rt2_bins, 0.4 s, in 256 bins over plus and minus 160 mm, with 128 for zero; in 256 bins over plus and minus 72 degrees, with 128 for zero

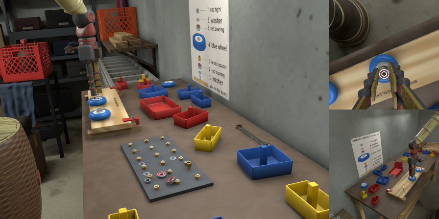R 452 247 101, 0 0 -100, 48 88 0, 21. Base. Camera 274 -959 387, 35 88 -31, 92 -39 -7

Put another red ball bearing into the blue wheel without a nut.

0 128 128 127 128 128 128 227 128 128 128
